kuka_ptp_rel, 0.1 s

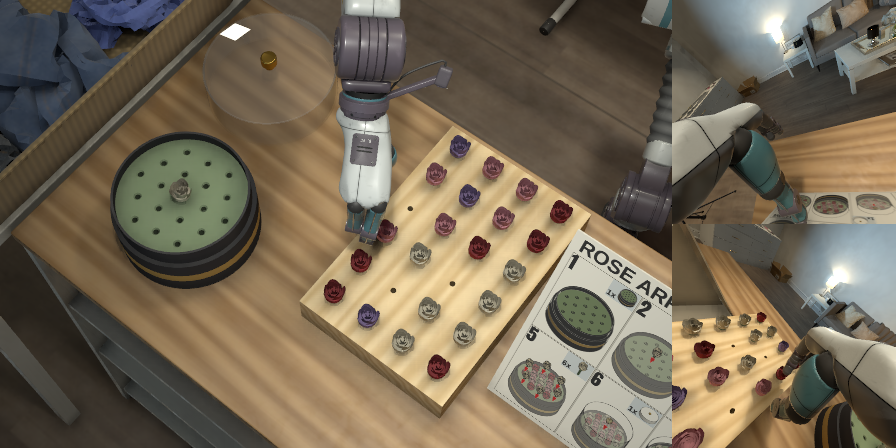R joints 66 116 -36 123 100 -38 12, 564 -529 126, 1 -1 -100, 99 14 1, 29, tips 21 24 153, 22 92 155, 9 54 93. L joints 116 8 -42 89 36 -115 47, 831 -53 295, 0 0 -100, -100 0 0, 119, tips 21 13 152, 30 -130 154, 6 -130 154. Torso joints 280. Camera 1223 -335 1441, -43 -16 -89, -30 95 -3

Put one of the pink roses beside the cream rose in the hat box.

R: PTP_REL {A1 -0.06, A2 -0.12, A3 -0.10, A4 0.15, A5 -0.36, A6 0.20, A7 0.23}
R: GRIP(28.9)
